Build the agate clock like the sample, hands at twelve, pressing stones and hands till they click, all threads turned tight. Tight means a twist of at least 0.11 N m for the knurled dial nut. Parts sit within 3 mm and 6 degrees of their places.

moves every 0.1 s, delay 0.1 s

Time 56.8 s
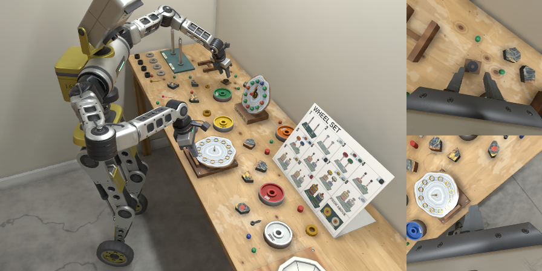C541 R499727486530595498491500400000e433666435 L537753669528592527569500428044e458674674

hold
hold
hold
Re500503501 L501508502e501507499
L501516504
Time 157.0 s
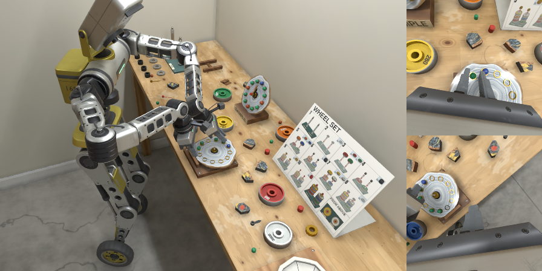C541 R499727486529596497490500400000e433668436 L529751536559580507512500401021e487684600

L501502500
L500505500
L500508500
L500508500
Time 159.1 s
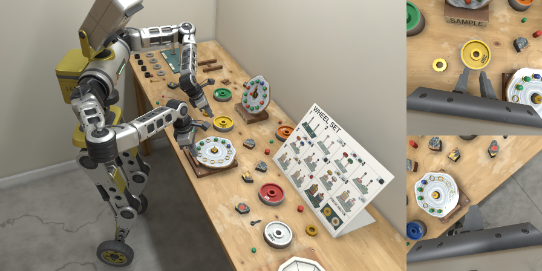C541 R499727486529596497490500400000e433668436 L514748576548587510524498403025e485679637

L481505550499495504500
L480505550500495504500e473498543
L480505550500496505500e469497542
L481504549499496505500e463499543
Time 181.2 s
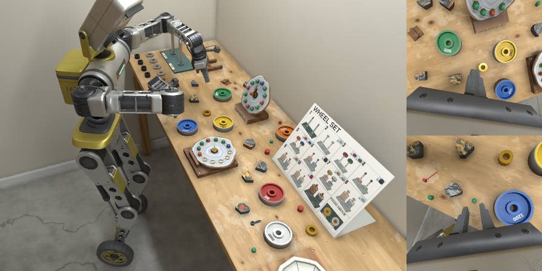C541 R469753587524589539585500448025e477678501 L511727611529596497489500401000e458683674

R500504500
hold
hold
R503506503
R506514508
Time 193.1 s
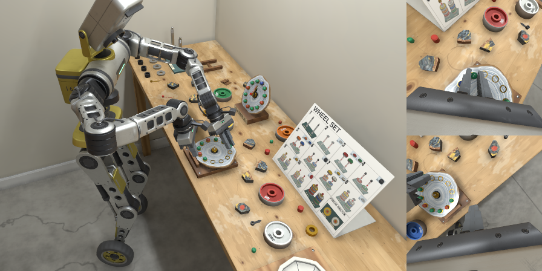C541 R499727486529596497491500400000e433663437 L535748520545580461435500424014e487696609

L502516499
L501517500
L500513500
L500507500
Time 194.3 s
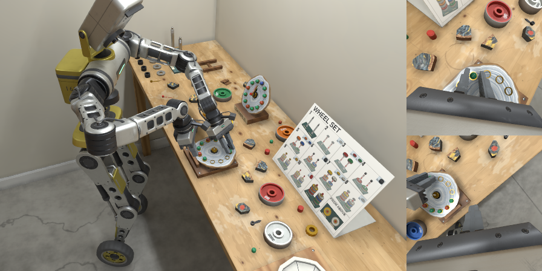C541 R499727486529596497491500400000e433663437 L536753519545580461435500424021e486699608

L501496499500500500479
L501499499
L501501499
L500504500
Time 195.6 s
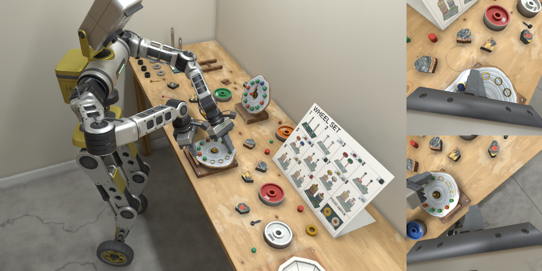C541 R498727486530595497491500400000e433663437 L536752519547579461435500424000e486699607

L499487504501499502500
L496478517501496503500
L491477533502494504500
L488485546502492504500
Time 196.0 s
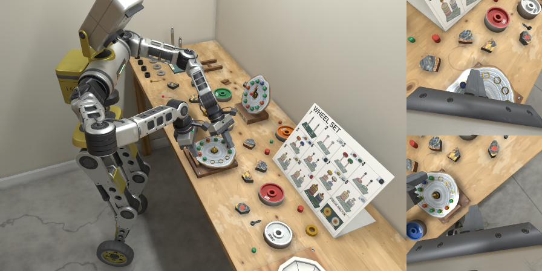C541 R499727486529596497491500400000e433663437 L535747522545581463437499422000e487696610

L486492551502491505500e498490544
L485496554502490506500
L485496554503490506500
L485495554503490506500
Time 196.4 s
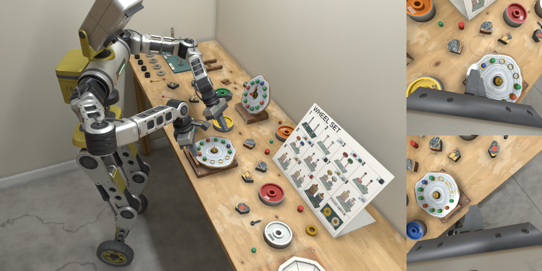C541 R499727486529596497491500400000e433663437 L531743539544584469446498416000e486692628

L485496554502490506500
L485496554502490506500
L485496554503490506500
L485495554503490506500e480490537
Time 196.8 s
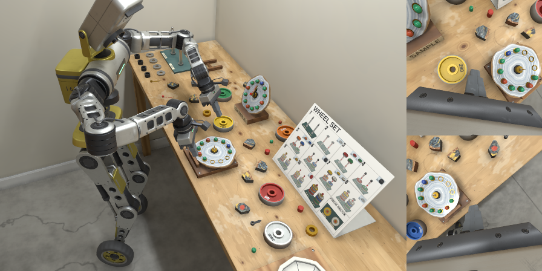C541 R499727486529596498491500400000e433663437 L524740565540589480461497408000e481690646

L484495554503490506500e477489537
L484496554503490505500
L485496553502490505500
L486496551502490506500
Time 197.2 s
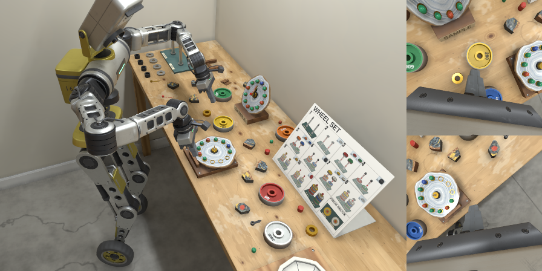C541 R499727486529596498491500400000e433663437 L517738588536593489475498403000e471686661

L487495546502491505500
L490496536502493504500
L493498525502495503500
L496499512
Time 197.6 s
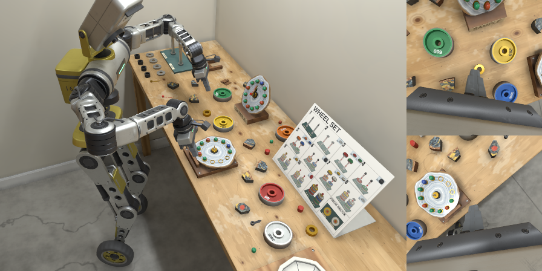C541 R499727486529596497491500400000e433663437 L512736607530595495488499401000e460684673

L499500504
hold
hold
B499500499
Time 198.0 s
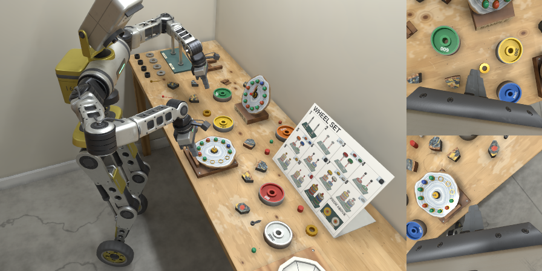C541 R499727486529596497491500400000e433663437 L511736611529596497489500401000e458684674

B493500492
B482500478
R498499499 L498499499 B470501461
L498498498 B459502447
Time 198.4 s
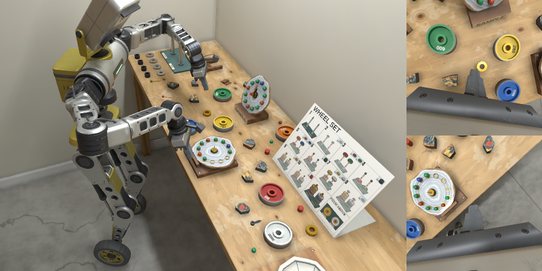C541 R491727483529596496486500401000e426663436 L509737606529596496485500401000e458684673

R498499499 B450503438
B445503432
R499500500500501500500 B444504429
R499500500 B446504430
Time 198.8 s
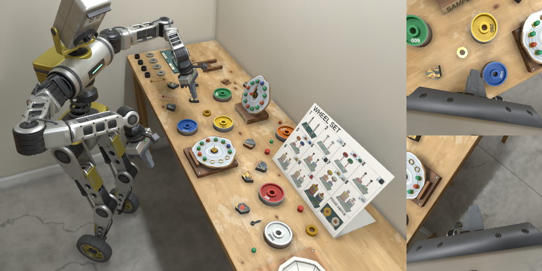C541 R453727470528596491468500405000e384663436 L494736588528596490467500406000e457684663

B450503436
B458502446
R501500500 B468501459
B480501475
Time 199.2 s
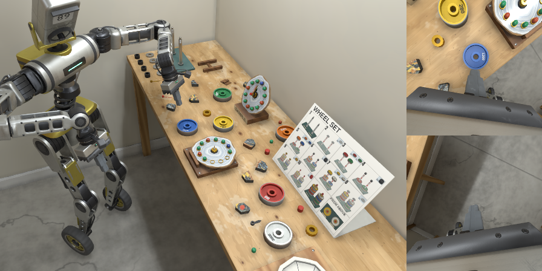C541 R416727465526596486451500413000e340663445 L478736574526596486451500413000e455684654

R503501500 B493500490
R503501501 L501501501
R503501500500499500500
hold
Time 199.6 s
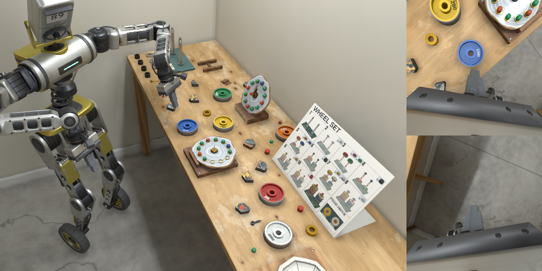C541 R411727465525596485448500414000e330663448 L475736572525596485448500414000e454684652

hold
hold
hold
B501500499
B507500491
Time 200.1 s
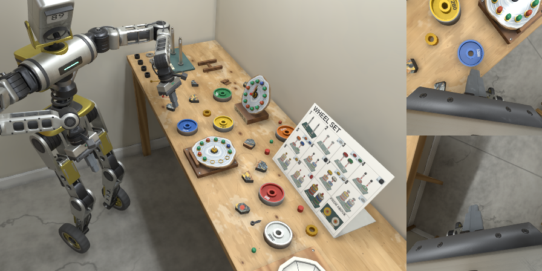C541 R411727465526595485449500414000e330663448 L475736572525596485448500415000e454684652

B518500478
L501501498 B530499463
R501501498 B541498450
R500501498 B550497439
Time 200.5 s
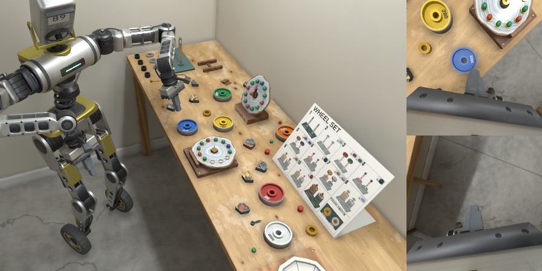C541 R410727458525595483444500417000e328663446 L480736561524595483443500418000e464684642

L500500498 B556497432
R500501499 B560496427
B561496425
B559496427
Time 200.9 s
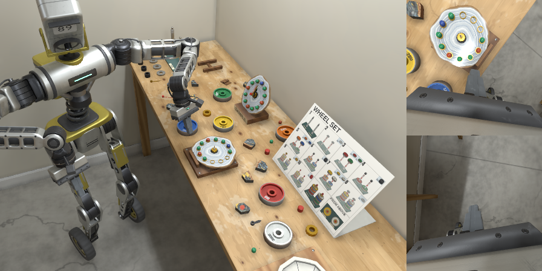C541 R404727434521595479429500430000e322663439 L494736522520596479428500430000e494684604

B554496433
B547497441
B539498452
B528499465
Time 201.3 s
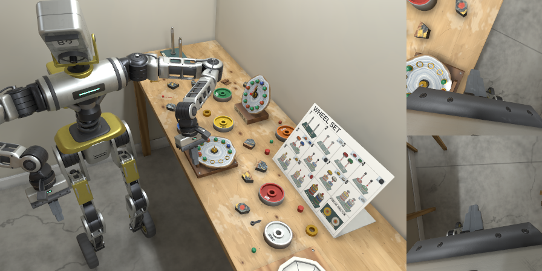C541 R394727412517596476416501445000e314663433 L499736479516596476416500446000e515684561

L500499502 B516500480
R500499502 L500499503
R501499502
hold
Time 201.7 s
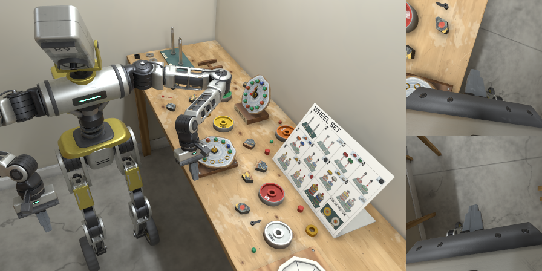C541 R389727405515596474413501451000e311663431 L499736465514596475412500452000e521684545

hold
hold
hold
hold
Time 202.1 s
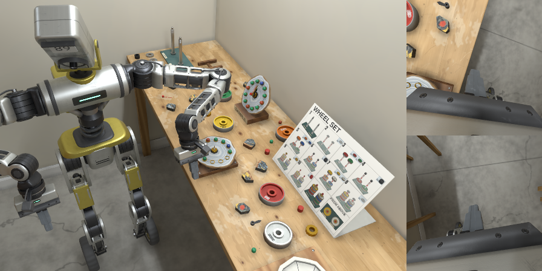C541 R389727405515595474413500451000e311663431 L499736466514596474412500452000e521684546

B502500505
B508500515
B515500528
R502501499 B522501541
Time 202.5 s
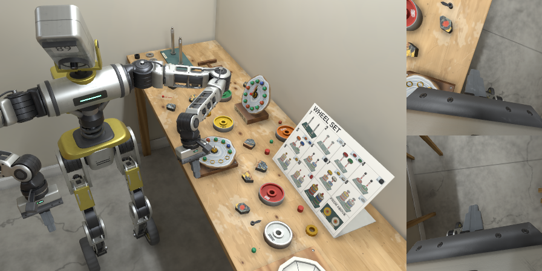C541 R394727404516595475414500449000e313663429 L501736467515596474414500450000e521684547

L501501500 B527501552
B532502561
R501500500 L501500501 B535502568
B538503574
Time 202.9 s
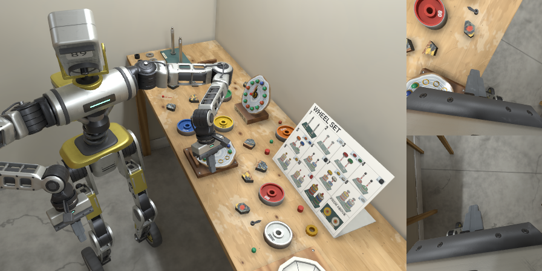C541 R421727395520595477424500436000e335663409 L517736476519596477423500436000e523684556

B540503577
B541503578
B540503577
B537503573
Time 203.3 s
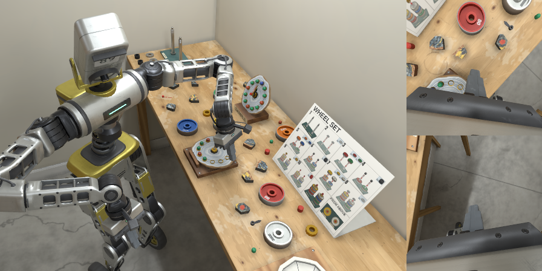C541 R462727392524596483440500420000e374663386 L536736492523596482439500421000e524684572

B534502567
B530502559
B526501550
B520501539
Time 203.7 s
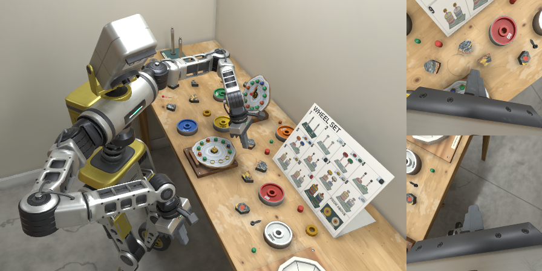C541 R495727396527596487457500410000e412663373 L549736508526596487456500410000e522684585

R499499500 B514500527
L499500499 B507500514
R498499499
hold
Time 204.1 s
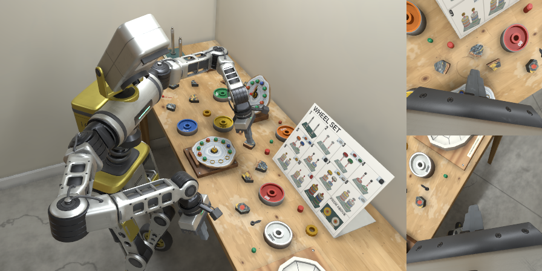C541 R507727399527596489463500407000e429663370 L553736515527596489462500408000e520684591

R499500500
hold
hold
hold
L508505510500498500525
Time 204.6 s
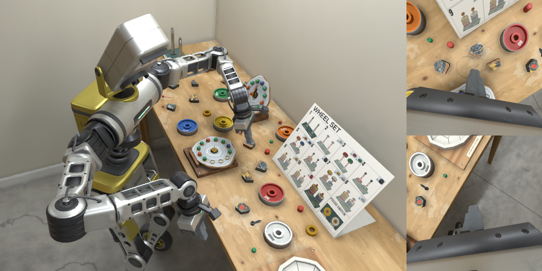C541 R506727399528595489463500407000e429663370 L553736515527596489462500408000e520684591

L517511521500496500500
L525517532500493500500
L530520537500492500500
L532522540500492500500
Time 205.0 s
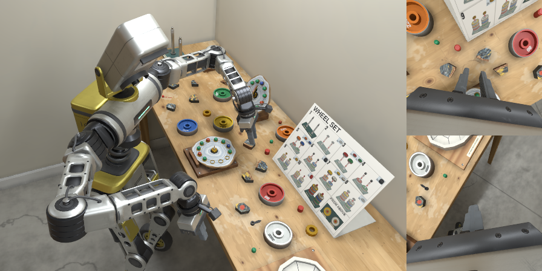C541 R506727399528595489463500407000e429663370 L559740522528596490467500406025e517685594

L533522541500492500500
L532521540500491500500
L530520537500492500500
L523516529500494499500
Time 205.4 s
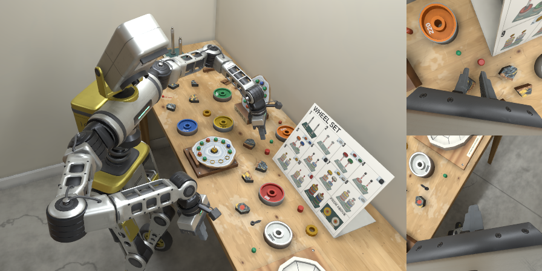C541 R506727399528595489463500407000e429663370 L573750539528596494479500402025e513686598

L516510520500496499500
L508505510
hold
L500500500
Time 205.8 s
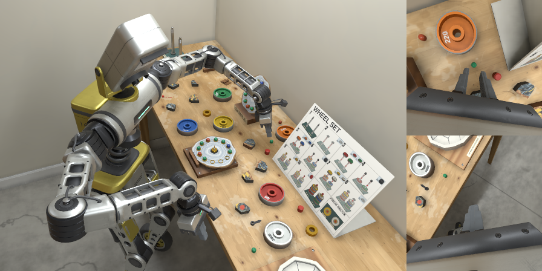C541 R506727399528595489463500407000e429663370 L581755549529596495485500401025e513687598

hold
L501501500
L503507499
L505515499
L507520499
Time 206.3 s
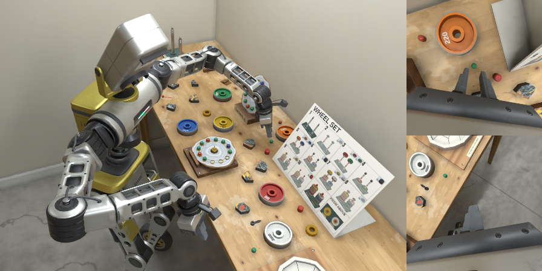C541 R506727399528595489463500407000e429663370 L582756548529595495485500401025e513688598

L507521499e507504492
L506518500
L504513499
L502507500
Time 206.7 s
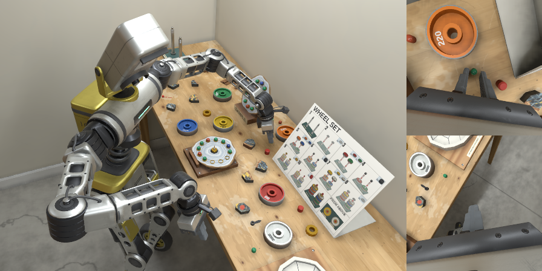C541 R506727399528595489463500407000e429663370 L584764548529596496485500401025e516690595

hold
L500500500
L500500499500500500475
hold
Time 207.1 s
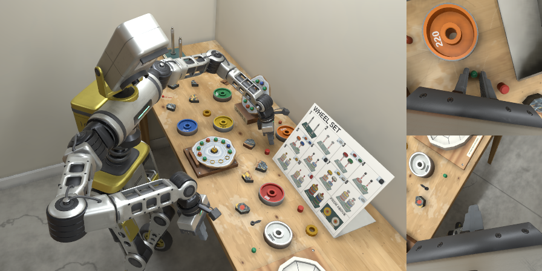C541 R506727399528595489463500407000e429663370 L585766548529596496485500401025e516691594

L500500500
hold
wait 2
R509505504500499499525 L499489500
R520511508499499497500 L497478498
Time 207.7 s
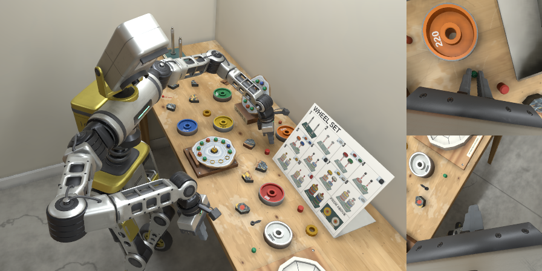C541 R506727399528595489463500407000e429663370 L585766548529596496485500401014e516691594

R530518511498498496500 L488474491
R536522514498497496500 L476477483
R540523515499497495500 L466484477
R542523516499497494500 L462489474
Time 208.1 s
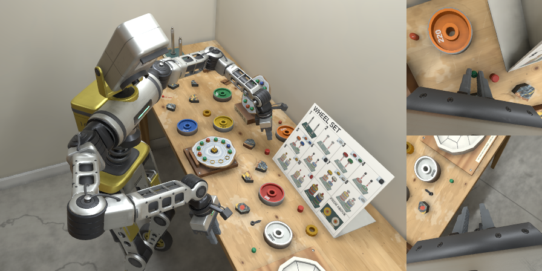C541 R516733402532594488465500406025e441663373 L581757546529595496485500401014e514688597

R542524516498497494500 L459493471
R542524516498497494500e539511520 L459493471
R538525514498497495500 L459493471
R532525512499498495500 L459493472500501500500e507501492
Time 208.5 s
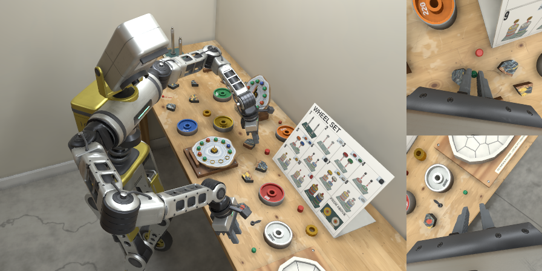C541 R535744410540591488470500405025e458668379 L562752533529595496485500401014e513687598

R520523508499499496500 L458493471e510501489
R510518504 L459493471e513501486
R503510501 L461493473e514505483
R501503499 L465494476e514507482
